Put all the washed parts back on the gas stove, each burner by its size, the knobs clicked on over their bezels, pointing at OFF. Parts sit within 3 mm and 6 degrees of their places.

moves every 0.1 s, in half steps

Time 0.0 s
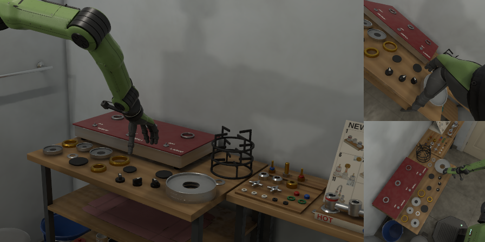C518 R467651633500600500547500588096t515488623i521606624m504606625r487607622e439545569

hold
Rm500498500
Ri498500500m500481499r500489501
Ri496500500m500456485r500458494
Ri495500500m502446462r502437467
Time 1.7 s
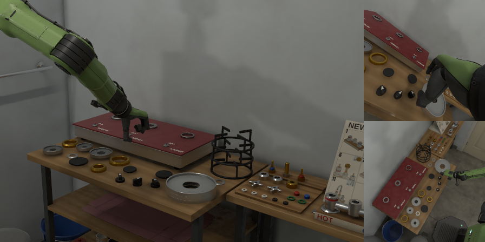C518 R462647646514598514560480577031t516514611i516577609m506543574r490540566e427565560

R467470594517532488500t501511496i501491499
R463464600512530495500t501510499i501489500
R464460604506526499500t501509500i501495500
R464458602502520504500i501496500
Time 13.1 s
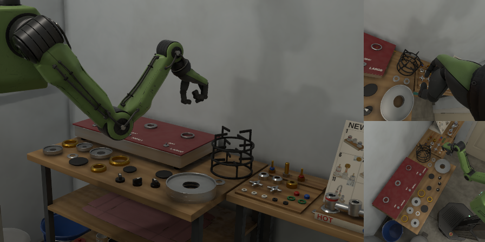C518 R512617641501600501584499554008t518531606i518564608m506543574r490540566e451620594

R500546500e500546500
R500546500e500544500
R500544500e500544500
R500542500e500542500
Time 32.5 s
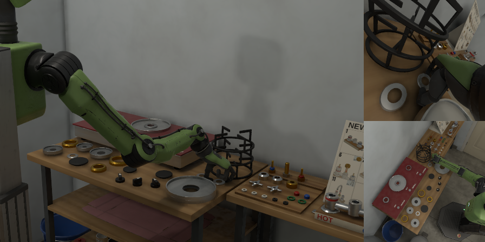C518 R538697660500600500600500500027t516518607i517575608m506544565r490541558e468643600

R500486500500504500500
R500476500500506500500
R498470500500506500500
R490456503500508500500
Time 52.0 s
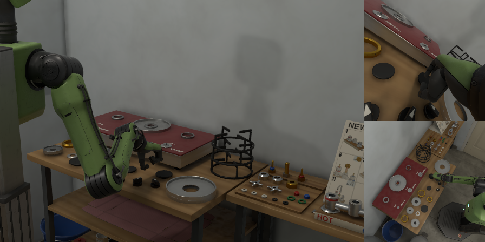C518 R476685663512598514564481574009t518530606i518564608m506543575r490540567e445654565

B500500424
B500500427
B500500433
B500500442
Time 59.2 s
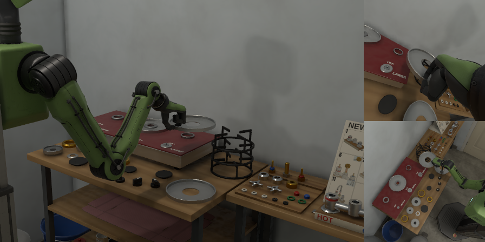C518 R497647669514598514572480566000t518539606i519553608m506545562r490543556e444654601

R507496618500476500500
R507496616500478500500
R507498616502480500500
R507504616502482498500
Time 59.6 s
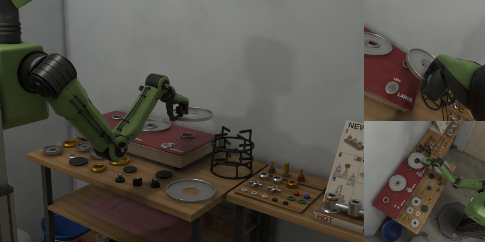C518 R499646694511598515561481577000t518539606i519553608m506545562r490543556e444645620

R506530606502484498500
R503558588500488498500
R501582554500494500500
R500588524
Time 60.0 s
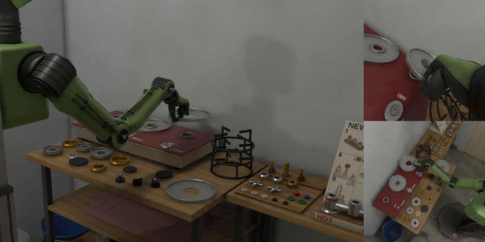C518 R500655712510598515553482583000t518539606i519553608m506545562r490543556e444638628

R500576504
R500552498
R500526498
hold
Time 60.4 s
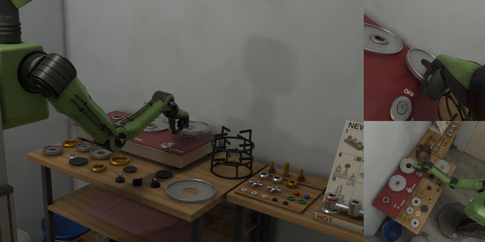C518 R500667713510598516553481583000t518539606i519553608m506545562r490543556e442641626

hold
hold
hold
hold
hold
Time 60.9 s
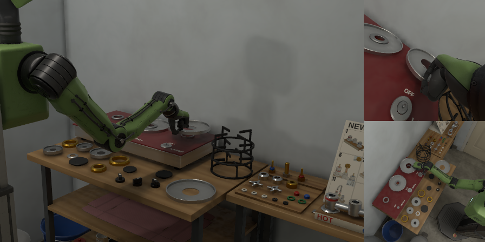C518 R500667713510598516553481583000t518539606i519553608m506545562r490543556e442641626

R494512505502500500500
R489526507504500500500
R489538507504500502500
R494538505
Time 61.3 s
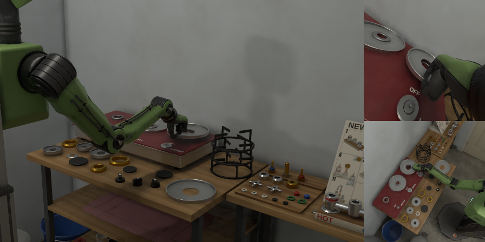C518 R498673714510598518553480582000t518539606i519553608m506545562r490543556e441642626

R498530502
R500522500t504524482i506477480
R500512500t501509495i502491495
R500506498500500500500t500499500i500501500
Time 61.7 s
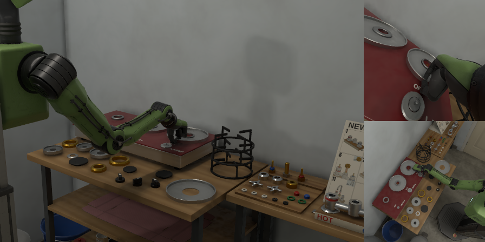C518 R498677714510598518554480582000t517538607i519552608m506545562r490543556e440643625

Rt500498500i500502500
Rt500497500i500504500
Rt500496500i500504500
Rt500493500i499509500m500499505r500498504
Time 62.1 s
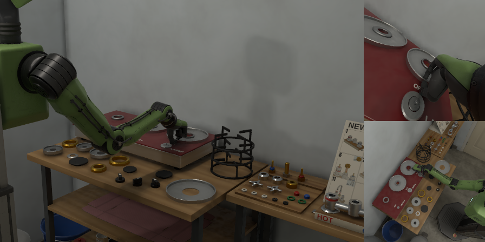C518 R498677714510598518554480582001t517535607i519556608m506545562r490543556e440643625

Rm500498507r500497506
Rm500499508r500498507
Rm500500506r500500506
Rt501496501m500500504r500500504
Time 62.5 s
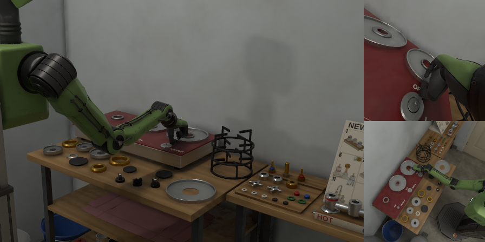C518 R498677714510598518554480582007t517532606i518564608m506544572r490540565e441643625

R498500498m500500503
R498482498
R497464492t501496501
R499458464502504500500t500499500
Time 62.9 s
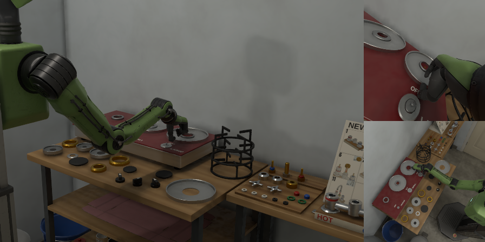C518 R498672713510598518554480582010t518528607i518564608m506544574r490540566e441643625

R499470430500510500500t500501500
R498490402500514502500
R499506390500516500500
R497518386500518500500
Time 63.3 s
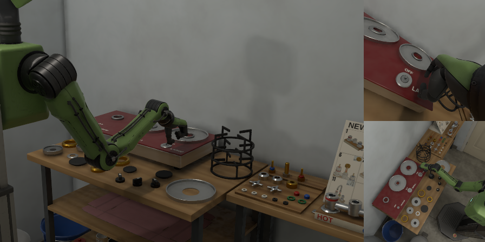C518 R498670693511598517562479576009t518529607i518564608m506544574r490540566e437652613

R497520386500518500500
R497520386500520500500
R499520386500520500500
R499520388498520500500
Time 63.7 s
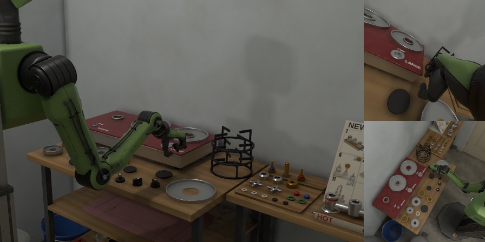C518 R497674669514598516572479566009t518530607i518564608m506544574r490540566e434660592

R497520386498520500500
R497520388498518500500
R495520386498518498500
R497518388498518498500
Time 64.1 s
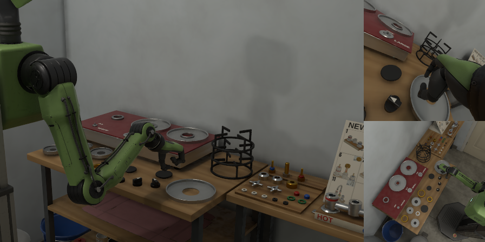C518 R495678645516598513580479556009t518530607i518564608m506544574r490540566e433661568

R497520390498516500500
R496528402496512500500
R496536418496508500500
R499536446498502500500
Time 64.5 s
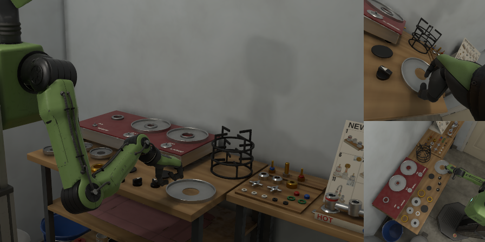C518 R494684628517598511584480551009t518530607i518564608m506544574r490540566e434655544

R499532472
R501520490
R500508498498500500500
R500500500
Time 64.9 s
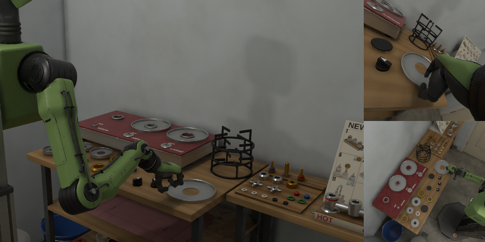C518 R494688624517598510584481551009t518530607i518564608m506544574r490540566e434653539

hold
hold
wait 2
R500514500500498500500
R500528500
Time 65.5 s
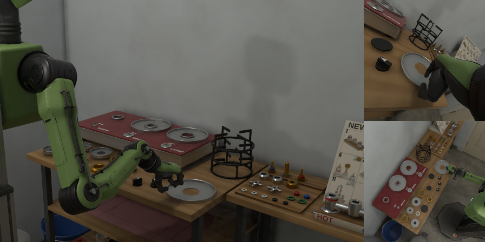C518 R495688624517598510584481551009t518530607i518564608m506544574r490540566e434653539

R502536498500496500500
R502534498500496500500
R502528498
R500518500500498500500t499504500i500495500
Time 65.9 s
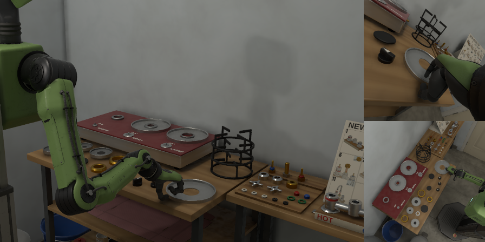C518 R495696623516598510582481554009t518530607i518564608m506544574r490540566e432654540

R500510500t499505500
Ri501495500
R500504500t500503500i501494500
hold
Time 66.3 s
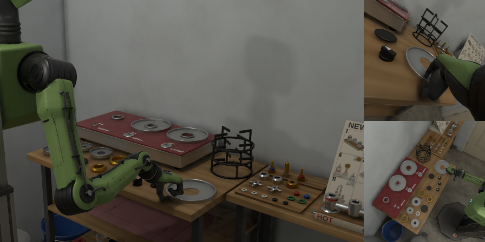C518 R495697623516598510582481554002t517534607i519558608m507544574r490540566e431654540

Rt500502500i500495500
Rt501502500i499500500
Rt501502500i500501500
Rt501504497i501495498
Rt502516489i504483489m500500497r500501498
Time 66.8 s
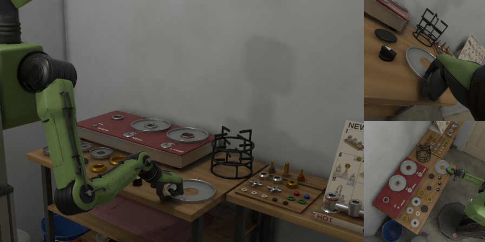C518 R495697623516598511582481554000t518537606i519554607m507544574r490540566e431654540

Rt504525480i506476480r500500497
Rt505529475i507474476m500500497r500500497
Rt505530474i507473475m500500497r500500497
Rm500500497r500500497
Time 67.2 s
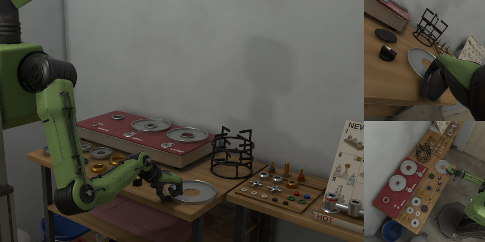C518 R495697623516598510582481554000t518538606i519553607m507544570r490540562e431654540

Ri507472474m500500497r500500497
R502500500m500500497r500501497
R502484500500502500500
R500462502500504500500m500500497r500501498
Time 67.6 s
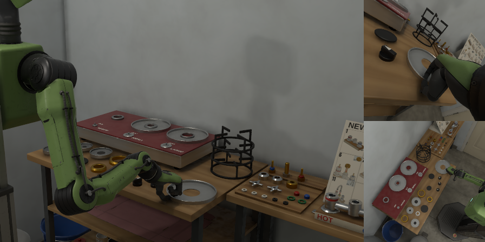C518 R495696623516598510582481554000t518539606i519553608m507544566r490541558e431654540

R499434506502506498500
R497414510502508498500i507472473m500501498r500501498
R500402516500510498500
R500398522500512498500
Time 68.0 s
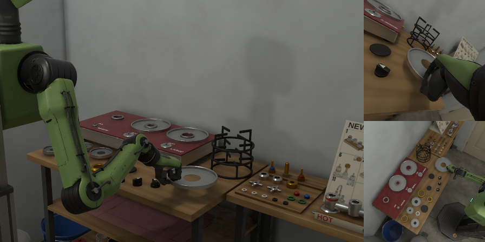C518 R494683625517598510585480550000t518539606i519553608m507544564r490542556e436653541

R503406526500512498500
R504420524500510500500
R504442520500506500500
R503460514500504500500
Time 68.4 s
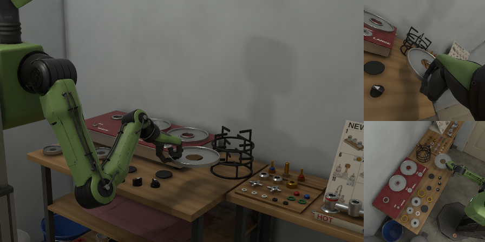C518 R495664630518598509588480543000t518539606i519553608m507545564r490543556e442655553

R503480506
hold
hold
hold
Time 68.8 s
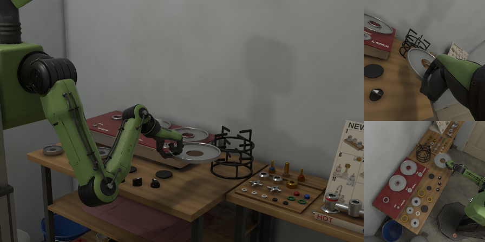C518 R495661631518598508589480542000t518539606i519553608m507545564r490543556e443655555

B500500505
B500500514
B500500527
R500498502 B500500538
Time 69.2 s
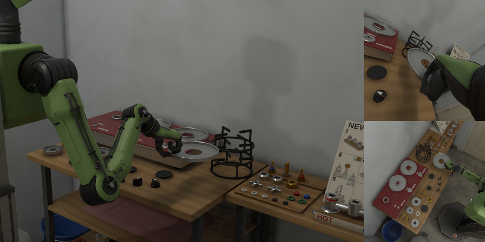C518 R494661635518598509587480545000t518539606i519553608m507545564r490543556e445655558

B500500548
R498498502 B500500556
R498500502 B500500563
B500500570
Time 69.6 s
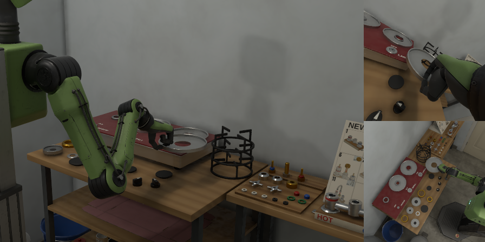C518 R485661655516598512579480558000t518539606i519553608m507545564r490543556e448656571

B500500576
B500500580
B500500583
B500500584
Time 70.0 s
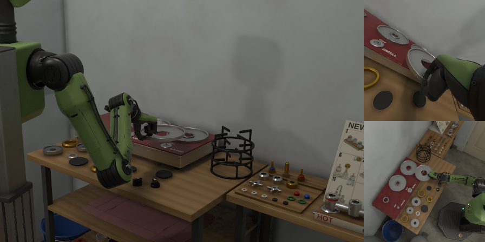C518 R467661680513598515564480575000t518539606i519553608m507545564r490543556e450656590

B500500583
B500500581
R500498500 B500500578
B500500572
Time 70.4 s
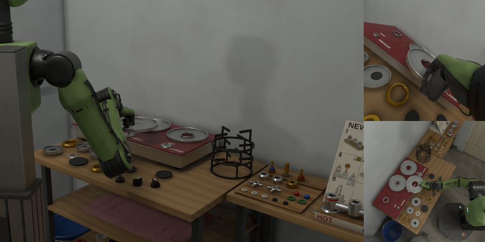C518 R443661701509598518544480587000t518539606i519553608m507545564r490543556e448656610

B500500566
R500500498502500500500 B500500559
B500500550
B500500541
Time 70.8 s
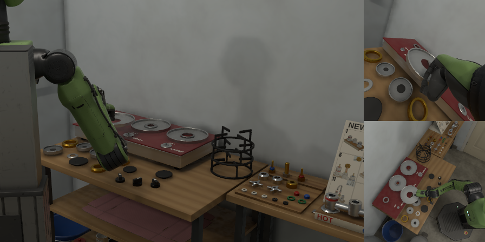C518 R422661712506598519528480594000t518539606i519553608m507545564r490543556e444655623

R500498500 B500500530
R502498500 B500500520
hold
hold
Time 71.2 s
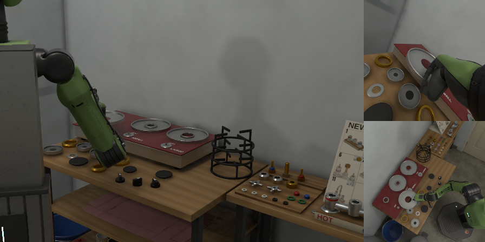C518 R415661716505598520522480595000t518539606i519553608m507545564r490543556e442655628

hold
R502502518 B500500500
R504504538500502500500
R506506562500504500500
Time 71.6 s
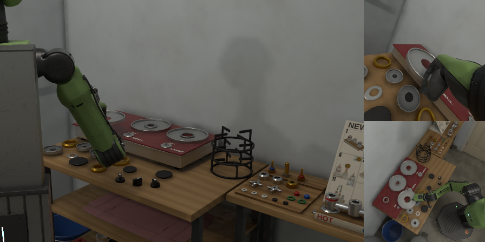C518 R415662719505598520523480595000t518539606i519553608m507545564r490543556e440656630

R510508579500504500500
R513508593502504500500
R514508599502504500500
R516508601
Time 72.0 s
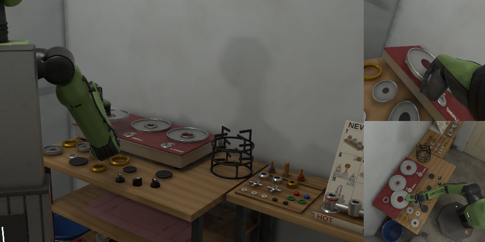C518 R417664738505598519526480595000t518539606i519553608m507545564r490543556e434654643

R516508603500502500500
R518508603
R518508601
R517506591
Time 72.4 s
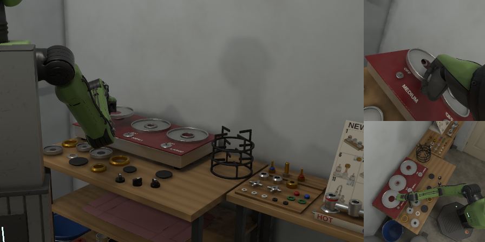C518 R421666759505598518527481594000t518539606i519553608m507545564r490543556e428649659

R516504577
R511502555
R509502535
R506500516
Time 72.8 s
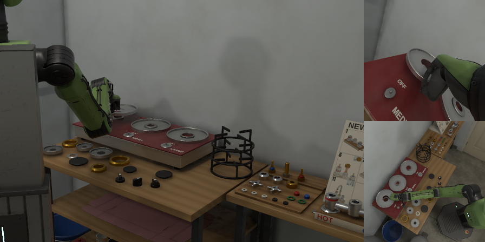C518 R423667771505598519527481594000t518539606i519553608m507545564r490543556e424644668

R504498504500500500500t505528475i508472472m500500499r500501500
R502498500
hold
hold
